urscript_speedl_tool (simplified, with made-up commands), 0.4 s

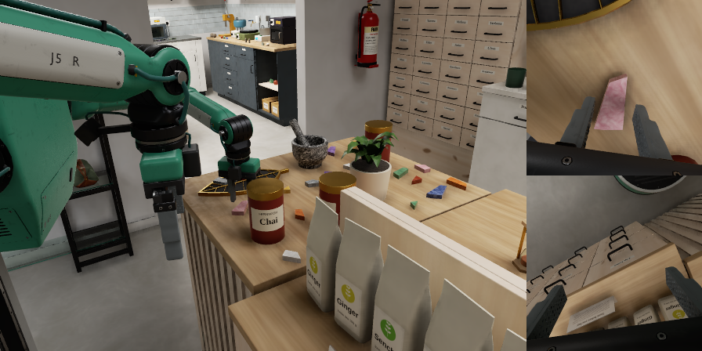R -139 292 492, 0 100 0, -16 0 99, 110. L -92 544 1056, 0 100 1, 95 0 -31, 42. Base. Camera 581, -2 41 91, 100 5 0

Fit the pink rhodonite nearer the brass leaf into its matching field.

right: speedl(in_tool([0.000, 0.000, 0.000, 0.00, 0.00, 0.00]), a=5)
right: rq_move(0)
left: speedl(in_tool([-0.002, 0.000, 0.037, 0.00, 0.00, 0.00]), a=5)
left: rq_move(156)
set_base([0.000, 0.000, 0.000])
